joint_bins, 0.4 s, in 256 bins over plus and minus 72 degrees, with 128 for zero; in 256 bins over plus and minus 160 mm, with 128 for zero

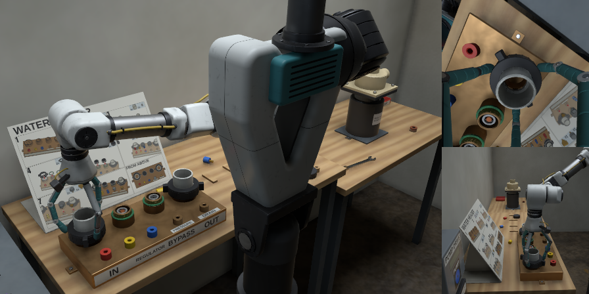R joints 52 0 -79 92 50 -100 82, 455 173 82, 1 0 -100, 100 4 1, 84, tips 0 -48 199, 43 24 199, -41 25 199. Torso joints 498. Base. Camera -442 513 787, 67 -58 -47, -65 -76 1

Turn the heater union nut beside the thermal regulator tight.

128 128 129 129 129 127 128 128 128 115 129 146 134 130 112 140 130 128 128 128 128
